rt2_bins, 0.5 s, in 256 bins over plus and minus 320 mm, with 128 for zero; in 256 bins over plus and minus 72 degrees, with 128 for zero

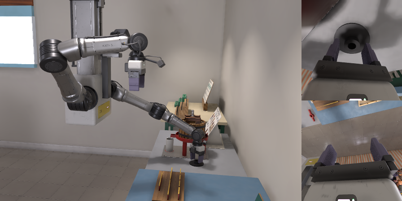R 381 -441 615, 0 0 -100, 0 -100 0, 94. L 651 279 35, 0 0 -100, 72 -69 0, 61. Base. Camera 604 -1495 749, -15 97 -18, 99 16 2

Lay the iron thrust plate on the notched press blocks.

0 128 128 128 128 128 128 0 128 128 123 128 128 128 167 128 128 128
